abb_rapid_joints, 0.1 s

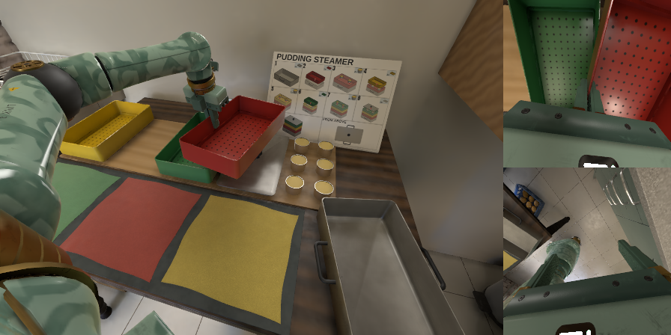R joints 119 -17 68 94 7 154 30, 445 -434 1116, 0 1 -100, 0 -100 -1, 110. L joints 108 67 -95 76 117 -95 48, 580 506 912, 19 4 -98, 17 -98 0, 3. Torso joints 227. Base. Head 38 42. Camera 182 49 1267, 58 46 -67, 62 -79 0
T_ROB_R: MoveAbsJ [118.6,-16.6,67.6,94.3,6.7,153.6,30.3], vmax, fine, tool0;
T_ROB_R: g_MoveTo 110.0;
T_ROB_L: MoveAbsJ [108.4,66.8,-95.5,76.1,116.9,-94.9,48.1], vmax, fine, tool0;
T_ROB_L: g_MoveTo 2.8;
Set_torso [226.6];
Set_base [0.0,0.0,0.0];
Set_head [38.0,42.0];

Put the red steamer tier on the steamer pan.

T_ROB_R: MoveAbsJ [118.6,-17.1,67.4,94.6,6.5,153.6,30.5], vmax, fine, tool0;
T_ROB_L: MoveAbsJ [108.1,67.3,-95.1,75.9,117.2,-94.2,47.1], vmax, fine, tool0;
T_ROB_L: g_MoveTo 0.3;
Set_base [-1.2,-10.4,-0.6];
